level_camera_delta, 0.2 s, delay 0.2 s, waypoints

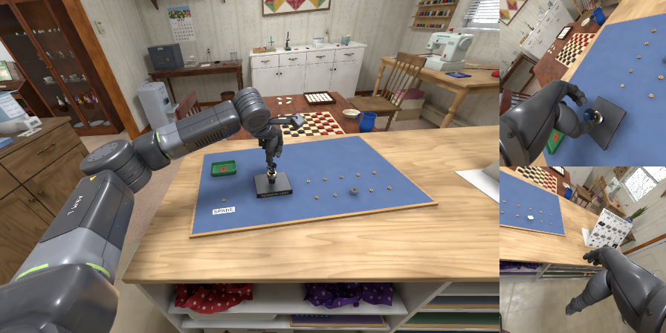R 411 192 66, 0 100 0, 52 0 86, 96, tips 15 -12 123, 21 106 124, 4 106 125, -13 107 122, -28 104 102. L 45 356 516, 0 100 0, -40 0 -92, 38, tips 15 -20 124, 23 -74 125, 7 -74 125, -10 -40 65, -22 -40 58. Base. Head 31 29. Camera 492, -5 60 80, 100 8 0

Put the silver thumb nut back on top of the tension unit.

R501500500500500500500 L630520470500501500496t500499500i500502500m499502500r500500501l500500500 B501500500 E497499
